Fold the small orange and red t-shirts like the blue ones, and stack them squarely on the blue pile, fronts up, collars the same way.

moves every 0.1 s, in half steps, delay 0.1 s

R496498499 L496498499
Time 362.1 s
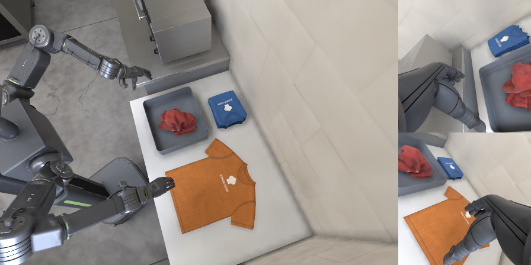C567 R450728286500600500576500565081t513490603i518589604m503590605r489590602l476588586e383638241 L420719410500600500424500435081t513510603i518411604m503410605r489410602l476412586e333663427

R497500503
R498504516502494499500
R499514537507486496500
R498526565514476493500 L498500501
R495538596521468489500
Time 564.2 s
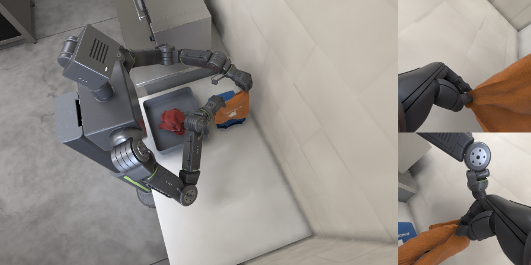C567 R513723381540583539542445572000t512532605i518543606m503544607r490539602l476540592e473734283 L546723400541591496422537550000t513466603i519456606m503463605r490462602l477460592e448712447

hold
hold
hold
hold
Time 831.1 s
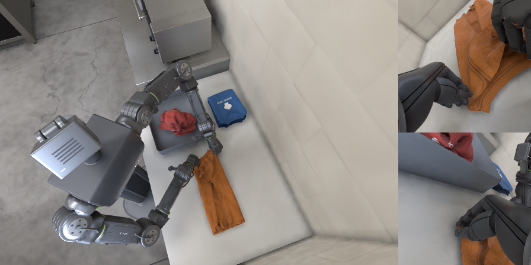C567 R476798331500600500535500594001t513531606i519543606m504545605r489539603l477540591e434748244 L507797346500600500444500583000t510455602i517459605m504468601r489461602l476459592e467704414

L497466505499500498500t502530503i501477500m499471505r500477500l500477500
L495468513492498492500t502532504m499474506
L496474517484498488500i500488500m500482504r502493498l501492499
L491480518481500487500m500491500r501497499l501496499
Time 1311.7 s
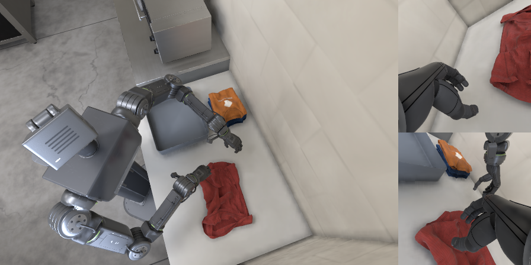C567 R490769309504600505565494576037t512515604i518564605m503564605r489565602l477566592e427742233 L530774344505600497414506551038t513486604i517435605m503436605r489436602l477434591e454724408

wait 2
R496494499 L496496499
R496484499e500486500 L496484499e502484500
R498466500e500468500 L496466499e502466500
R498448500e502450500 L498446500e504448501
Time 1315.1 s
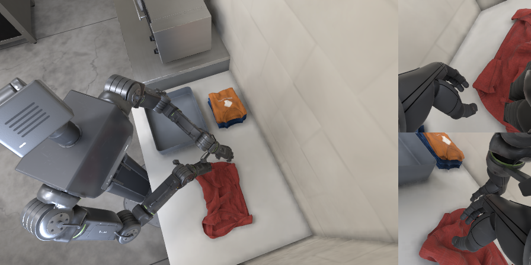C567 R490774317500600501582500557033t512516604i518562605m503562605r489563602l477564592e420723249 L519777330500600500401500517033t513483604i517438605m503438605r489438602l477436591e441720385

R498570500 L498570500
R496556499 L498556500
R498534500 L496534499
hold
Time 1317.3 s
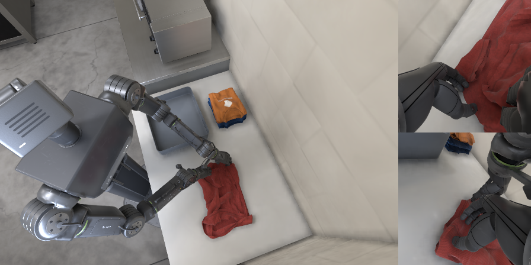C567 R490795317500600500583500556032t513517604i518562605m503561605r489562602l477563592e423722254 L519797330500600500401500515032t513483604i517438605m503438605r489438602l477436591e441724376

Rt500504500i500496500m500495500r500495500l500495500 Lt500496500i500504500m500504500r500505500l500505500
Rt500503500i500496500m500495500r500495500l500495500 Lt500497500i500504500m500504500r500505500l500505500
Rt500503500i500496500m500495500r500495500l500495500 L498502500t500497500m500504500r500505500l500505500
Rt500503500i500496500m500495500r500495500l500495500 Lt500496500i500504500m500504500r500505500l500505500
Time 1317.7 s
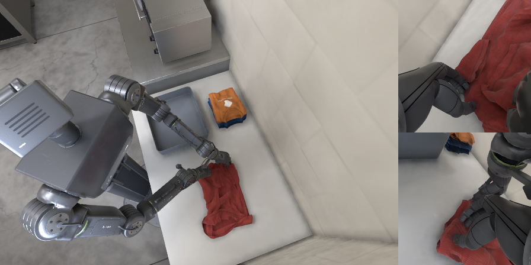C567 R490795317500600500583500556021t513522604i518556605m503554605r489555602l477556592e423722254 L519797330500600500401500515022t513479604i517444605m503444605r489446602l477444592e441724376

Rt500504500i500496500m500495500r500495500l500495500 Li500504500m500504500r500505500l500505500
Rt500504500i500496500m500495500r500495500l500495500 Lt500496500m500504500r500505500l500505500
Rt500504500i500496500m500495500r500494500l500495500 Lt500496500i500504500m500504500r500505500l500505500
Rt500504500i500496500m500495500r500494500l500495500 Lt500496500i500504500m500504500r500506500l500505500
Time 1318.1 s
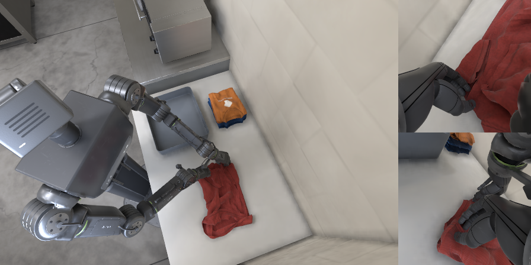C567 R490795317500600500583500556012t513525604i518552605m503549605r489549602l477551592e423722254 L519797330500600500401500515015t513476604i517447605m503449605r489451602l476450592e441724376

Rt500504500i500496500m500495500r500494500l500495500 Lt500495500i500504500m500504500r500506500l500505500
Rt500504500i500496500m500494500r500494500l500495500 Lt500495500i500504500m500504500r500506500l501505500
Rt500504500i500495500m500494500r500494500l500495500 Lt500495500i500504500m500504500r501505500l501505500
Rt500504500i500495500l500495500 Lt500494500i500504500m500505500l500504500
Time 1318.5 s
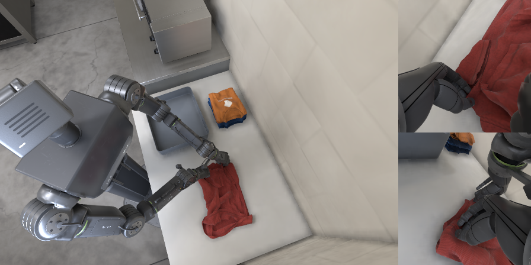C567 R490795317500600500583500556002t513530604i518547605m503542606r489542603l477544592e423722254 L519797330500600500401500515007t513472605i517452605m503453605r489458603l476456592e441724376

Rt500504500i500495499 Lt500494500i500505500m500505500l500503500
Rt500505500i500495499 Lt500493500i500505500m500505500
Rt500505500i500496499 Lt500495500i500506499m500505500
Rt500506500 Lt500497499i500507498
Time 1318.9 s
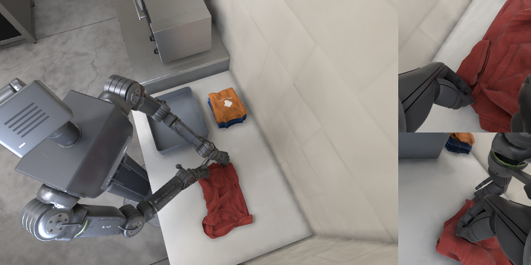C567 R490795317500600500583500556000t513533605i518542605m503539606r489538603l477540592e424722254 L519797330500600500401500515000t513469606i517456606m503458606r490461602l477460592e441724376

Rt500507499i499496499 Lt501485496i500507498m501504498
Rt501511496i499495498m500497498 Lt502476491i499511495m501506496
Rt502520493i498489496m501495497 Lt503469487i498514494m501508495
Rt503527488i498486493m501493495
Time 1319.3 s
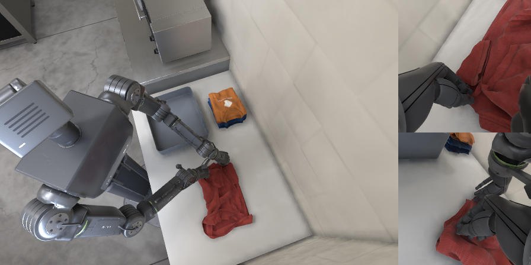C567 R490795317500600500583500556000t512536605i518541605m503538606r489538603l477540592e424722254 L519797330500600500401500515000t513468606i519457606m503459606r490461602l477460592e441724376

hold
Rm500494496
Rm499494497 Lt503471488
hold
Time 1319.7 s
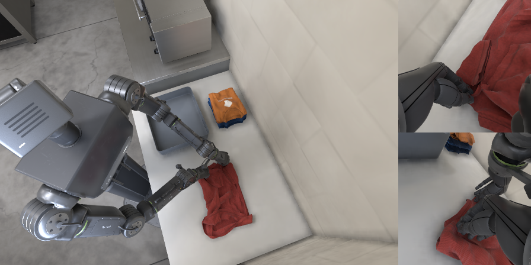C567 R490795317500600500583500556000t512539605i518543606m505538605r489538603l477540592e424722254 L519797330500600500401500515000t513468606i519457606m502460605r490462602l477460592e441724376

hold
hold
Lt502471487
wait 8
R497492497500500498500 L498498500
R495484497 L499490498
R491470494503500497500 L501478496500502500500
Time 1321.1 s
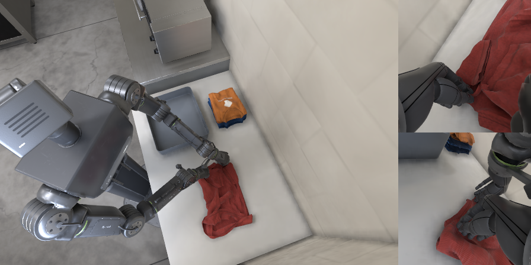C567 R490795317500600500583500556000t511541604i517543606m502538605r489538603l477540592e423722254 L519797330500600500401500515000t513467606i519457606m502460605r490462602l477460592e441724376

R487460493503500495500 L501466494500504500500
R486454490503500495500t504521490 L501456494
R484452490503500495500 L501456494500504500500
R486458490503500497500 L501460494500504500500
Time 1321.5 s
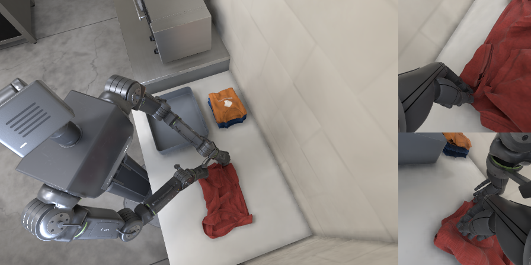C567 R489790316503600502582497556000t511541604i517543606m502538605r489538603l477540592e421723250 L520793330500600500401500517000t513467606i519457606m502460605r490462602l477460592e441724378

R489466493503500497500t502496500i500499499m501504500r500504500l500504500 L501470494
R493478494i500499499 L501480496
Ri500498499
Rt501506498i499493498m501500500
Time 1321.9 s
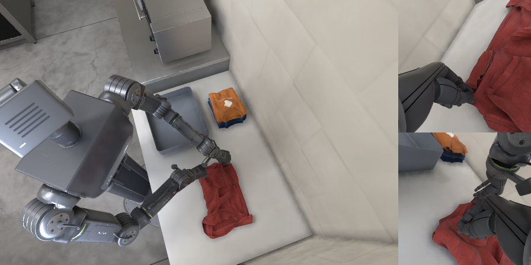C567 R488784315504600503582495556000t512538604i518545606m503540604r489540602l477542592e418724246 L520788329500600500402499518000t513467606i519457606m502460605r490462602l477460592e442723379

Rt500504499i500495499m500501501
Rt500503499
Rt500501499i500496499
Rt500500499
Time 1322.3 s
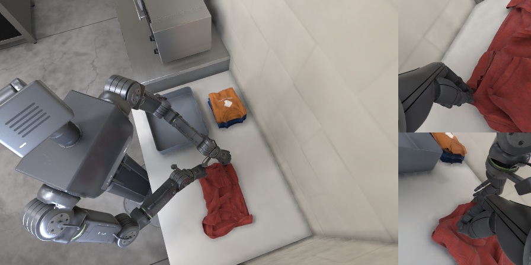C567 R488784315505600503582494556000t512538604i519544606m503540605r489542603l477543592e418724246 L520788329499600500402499518000t513467606i519457606m502460605r490462602l477460592e442723380

Rt500501499
Rr500501500
R500502500t500496500i500503500m499507501r500506500l499505501
R501506502500502500500t499483501i501515501m499517502r500513501l498513501
R505510503500502502500t500475501i502523501m499526502r500521500l500522500
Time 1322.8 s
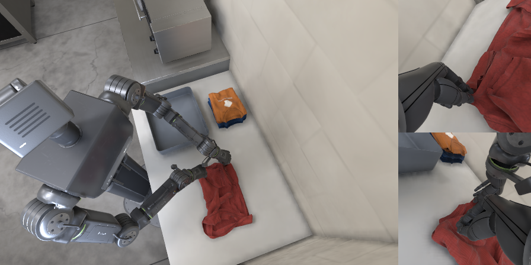C567 R488784315504600503582494556000t512536604i518544606m503541605r489543602l477545592e418724246 L520788329499600500402499518000t513467606i519457606m502460605r490462602l477460592e442723380

R507512504499504504500t500478500i500521499m500517499r500520499l501521499
R507512504i499513498m501512498l502511499
R509512504497504503500m501505499l501506499
R508512502
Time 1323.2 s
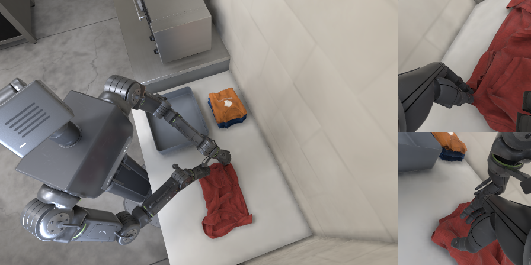C567 R489786316503600503583496555041t512512604i519566606m503565605r489566602l477568592e419724248 L520788329499600500402499518000t513467606i519457606m502460605r490462602l477460592e442723380

R508510502498504501500t501500500i499500500r500501500
R505510503
R506510501500504502500
R505510503500504502500
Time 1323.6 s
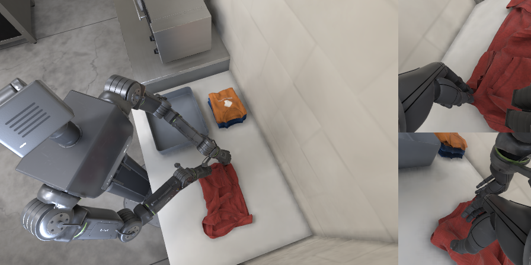C567 R490788316502600501584498554045t513510604i518568605m503568605r489568602l477570592e421723250 L520788329499600500402499518000t513467606i519457606m502460605r490462602l477460592e442723380

R505510503
R503514503500502502500e514494510
R500518500e517492506
R498522500e518492502
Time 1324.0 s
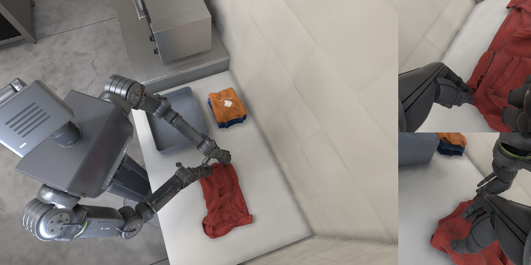C567 R492790317501600501585499552044t513511604i517568606m503568605r489568602l477570592e423723253 L520788329499600500402499518000t513467606i519457606m502460605r490462602l477460592e442723380

R499522498e516492502
R498522500e516494504
R498522500e516494504
R498520500e516494504
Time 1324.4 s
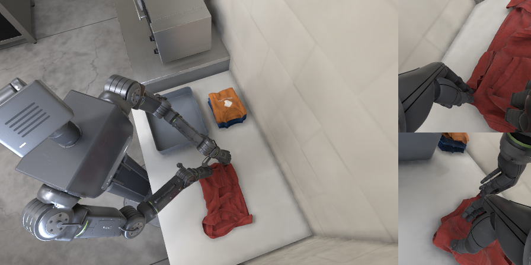C567 R492793317500600501585499552044t513511604i517568606m503568605r489568602l477570592e424722253 L520788329499600500402499518000t513467606i519457606m502460605r490462602l477460592e442723380

R499516498e516492504
R499512498e512494503
hold
hold
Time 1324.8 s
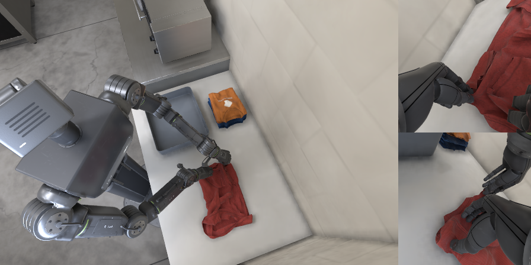C567 R492796317500600501585499552044t513511604i517568606m503568605r489568602l477570592e426721253 L520788329499600500402499518000t513467606i519457606m502460605r490462602l477460592e442723380

hold
hold
Rt500505501i500495500m500495500r500495500l500495500
hold
Rt500505500i500495500m500495500r500495500l500495500
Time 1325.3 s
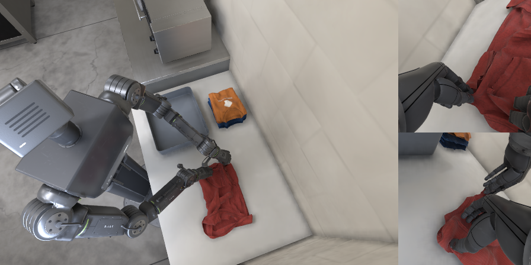C567 R492797317500600501585499552040t513513605i517565606m503565605r489565602l477567592e427721253 L520788329499600500402499518000t513467606i519457606m502460605r490462602l477460592e442723380

Rt500505500i500494500m500495500r500495500l499495500
Rt500505500i500494500m500495500r500495500l499495500
Rt500504500i500494500m500495500r500495500l500495500
Rt500505500i500494500m500494500r500495500l500495500
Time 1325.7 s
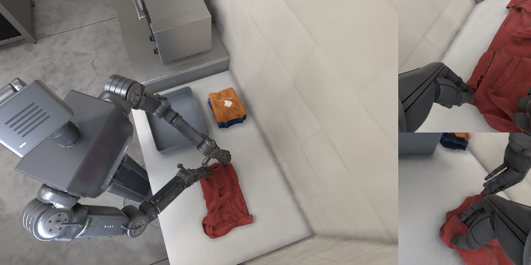C567 R492797317500600501585499552028t513518605i517558606m503559605r489559602l477561592e427721253 L520788329499600500402499518000t513467606i519457606m502460605r490462602l477460592e442723380

Rt500505500i500494500m500495500r500495500l500495500
Rt500505500i500494500m500494500r500495500l500495500
Rt499505500i500494500m500494500r500495500l500495500
Rt499506500i500493500m500494500r500495500l500495500
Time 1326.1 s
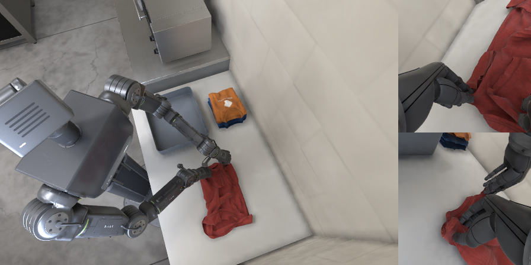C567 R492797317500600501585499552016t513523605i517551606m503552606r489553602l477555592e427721253 L520788329499600500402499518000t513467606i519457606m502460605r490462602l477460592e442723380

Rt500506500i500493500m500494500r500495500l500495500
Rt500507499i500493499m500494499r500495500l500495500
Rt500508499i500492498m500494499r500495500l500495500
Rt500508499i500492497m500494499r500495500l500495500
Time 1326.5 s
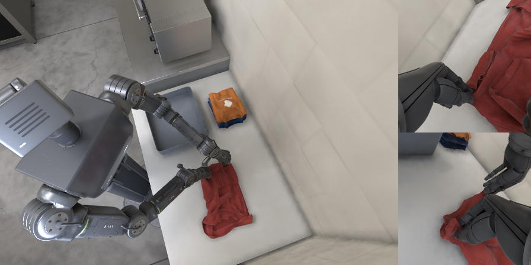C567 R492797317500600501585499552005t512528605i518545606m503546606r489547602l477548592e427721253 L520788329499600500402499518000t513467606i519457606m502460605r490462602l477460592e442723380

Rt500503499i500493498m500494499r500495500l500495500
Ri500498499m500493499r500495500l500495500
Rt501513496i499494498m501497498r500495500l500495500
Rt502523493i498490496m501495497
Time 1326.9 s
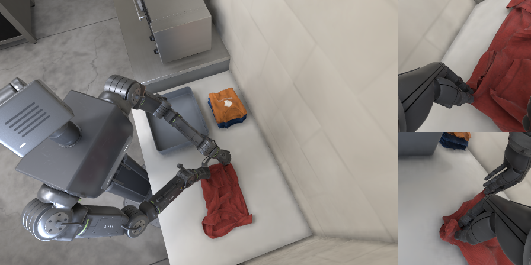C567 R492797317500600501585499552003t512526606i518542606m503542606r489541602l476542592e427721253 L520788329499600500402499518000t513467606i519457606m502460605r490462602l477460592e442723380

Rt503530488i498487494m501494495
hold
Rt504529488m501492496
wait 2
Rt503530488
hold
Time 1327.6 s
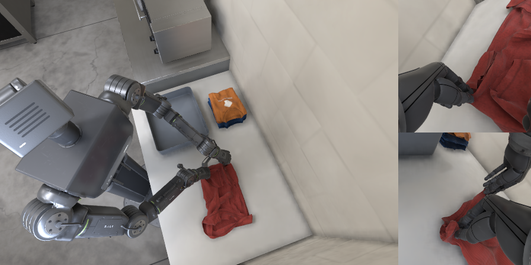C567 R492797317500600501585499552002t512528606i520541605m504543606r489540603l476540592e427721253 L520788329499600500402499518000t513467606i519457606m502460605r490462602l477460592e442723380

hold
Ri497487494
Rm500491495
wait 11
R495494497
R493488496500500498500
R487478495
R485472492501500496500
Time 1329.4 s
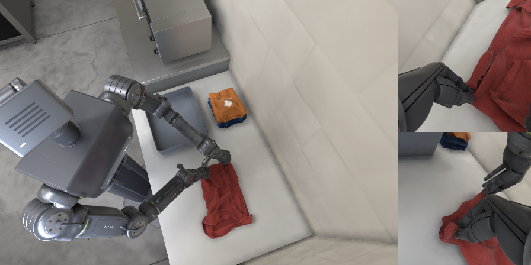C567 R491796316501600501585499552002t512528606i520541605m504543606r489540603l476540592e426721253 L520788329499600500402499518000t513467606i519457606m502460605r490462602l477460592e442723380

R481466493503500497500
R482464491503500495500
R482464491
R482464489503500495500
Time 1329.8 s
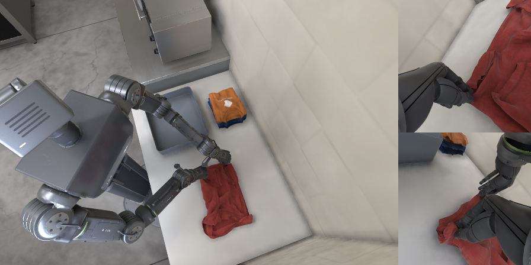C567 R489790315503600502585496552002t512528606i520541605m504543606r489540603l476540592e423722247 L520788329499600500402499518000t513467606i519457606m502460605r490462602l477460592e442723380

R483468492
R485476494
R489484495
hold
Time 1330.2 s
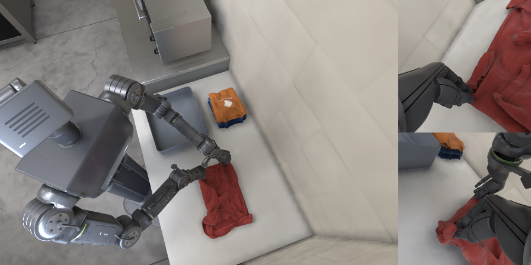C567 R487786314504600503585494552001t512528606i520541605m504543606r489540603l476540592e420723244 L520788329499600500402499518000t513467606i519457606m502460605r490462602l477460592e442723380

R496496499
hold
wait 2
Rt503528489i497489495m500492496
Rt502524492i497491497m499493497
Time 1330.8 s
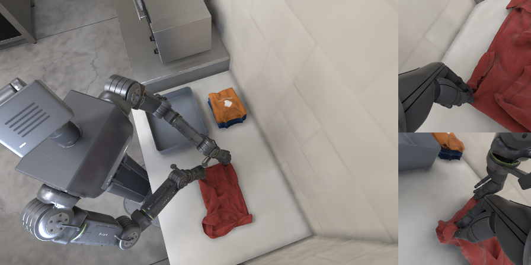C567 R487786314504600503585494552002t512528606i519541605m504543606r489540603l476540592e420723244 L520788329499600500402499518000t513467606i519457606m502460605r490462602l477460592e442723380

Rt502520493i498492497m499494497
Rt503518494i500493497
R493498496t502516495i500493497m501495497
R489498495t502515496m501495498
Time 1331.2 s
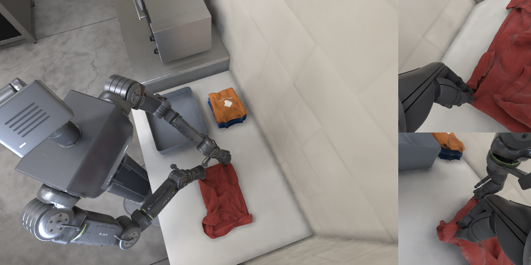C567 R487786314504600503585494552002t511528606i517542605m503543606r489539603l476540592e420723244 L520788329499600500402499518000t513467606i519457606m502460605r490462602l477460592e442723380

R485498492t502514496i500495498
R483498492
R483498492t502514496m500496498
R483498492
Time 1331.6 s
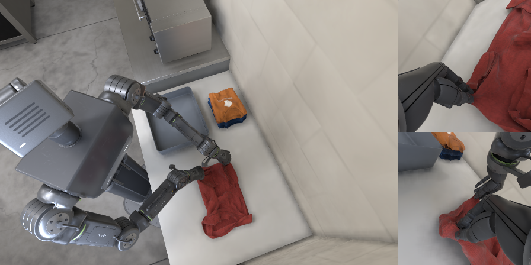C567 R484786313504600503585495552002t511527606i517541605m503542606r489539603l476540592e418723242 L520788329499600500402499518000t513467606i519457606m502460605r490462602l477460592e442723380

R483498494t502513497i500496499
R483498494
R481498493
R483498494
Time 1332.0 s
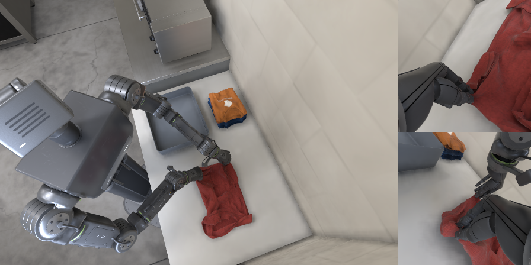C567 R482785312504600503585494552002t512528606i518542605m503542606r489539603l476540592e416724241 L520788329499600500402499518000t513467606i519457606m502460605r490462602l477460592e442723380

R487498495
hold
hold
hold
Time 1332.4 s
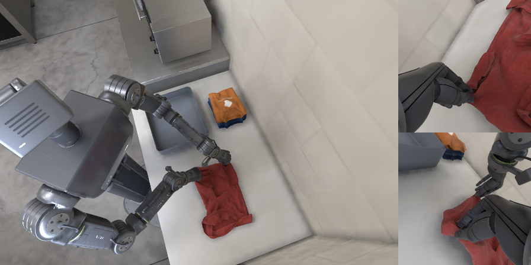C567 R481785312504600503585494552002t512528606i518542606m503542606r489539603l476540592e415724240 L520788329499600500402499518000t513467606i519457606m502460605r490462602l477460592e442723380

R491494494500500498500
R484490490501500496500
R479488487503500495500
R475488486503500495500
R474488488503500495500
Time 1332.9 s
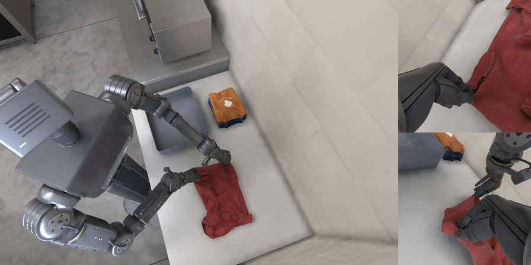C567 R479784310507600504585492552002t512528606i518542606m503542606r489539603l476540592e412724237 L520788329499600500402499518000t513467606i519457606m502460605r490462602l477460592e442723380

R474486488503500495500
R476486488503500495500
R477486486504500493500
R477486486e477498476
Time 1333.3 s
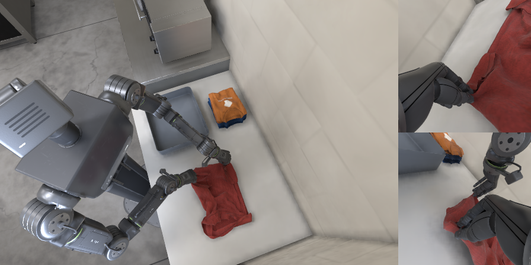C567 R476782309509599506585489552002t512528606i518542606m503542606r489539603l476540592e409724235 L520788329499600500402499518000t513467606i519457606m502460605r490462602l477460592e442723380

R477488486503500495500e479498476
R482492491503500497500e486498482
R487494495
hold
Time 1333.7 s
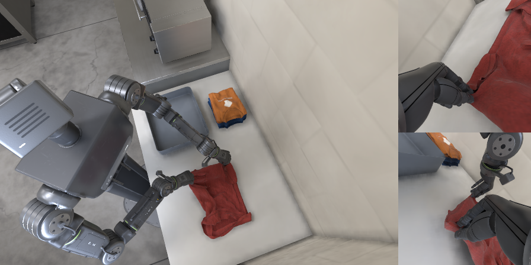C567 R473780307512599508584486552002t512528606i518543606m503543606r489539603l476540592e406724232 L520788329499600500402499518000t513467606i519457606m502460605r490462602l477460592e442723380

R496498499
hold
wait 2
R499488496501500496500t501514496i499493498 L501482494499504496500
R502474490503500495500t502521493i498490496m501494497 L505462489500506492500
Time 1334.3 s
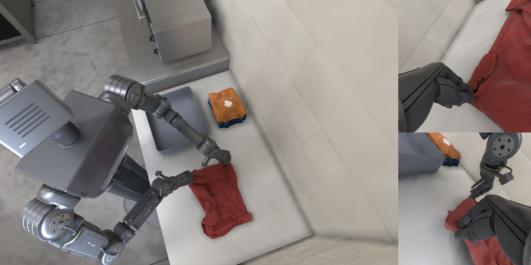C567 R473780307512599508584485552002t512528606i518543606m503543606r489539603l476540592e405724231 L520787329500600500402500519000t513467606i519457606m502460605r490462602l477460592e442723380

R508454483506500491500t503529488i498486494m501492496 L511436480499510487500
R512440476507500487500t504530487i498484493m501491495 L515418471498512485500e512490517
R515428471508500485500 L517406465496514484500e519488517
R516424467510500484500m502491496 L520400460494514482500e521488515
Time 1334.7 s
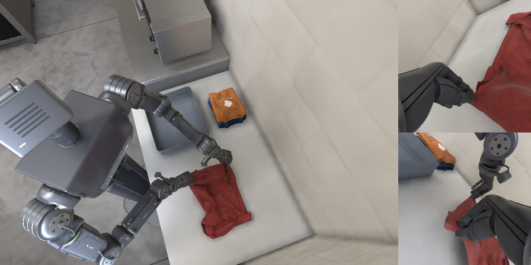C567 R475772304518598511583479551001t512530606i519543606m501542606r489539603l476540592e404723227 L523777325507600499403507524000t513467606i519457606m502460605r490462602l477460592e443722382

R517422465510500484500 L521398458494514482500
R520420462510500484500 L521398456494514482500
R520418460508502485500 L524400454494514482500
R521416458507502487500 L524400450494514482500
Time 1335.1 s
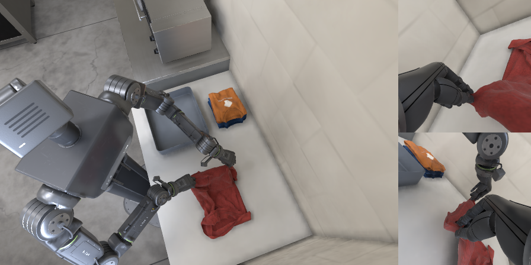C567 R478761299525595516582470550001t512530606i519543606m503543607r489539603l476540592e403720221 L526763319514599495406515530000t513467606i519457606m502460605r490462602l477460592e445720383

R522414454507502487500 L525402447494514484500
R523414448507502487500 L524404444494514484500
R524412444507502487500e510460441 L524406442494514484500
R522414444507502489500 L524408442492514484500
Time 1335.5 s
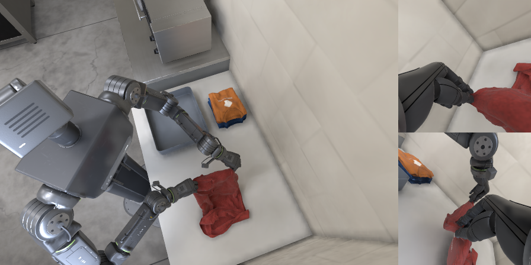C567 R482748292532593519580463547001t512530606i519543606m503543607r489539603l476540592e403716214 L530748311522597491410524536000t513467606i519457606m502460605r490462602l477460592e451720381

R523412442507502489500 L525410440491514485500
R523412440507502489500 L525412440493512486500
R523412438507502489500 L525412438493512486500
R522414435507502489500 L526412436494514484500
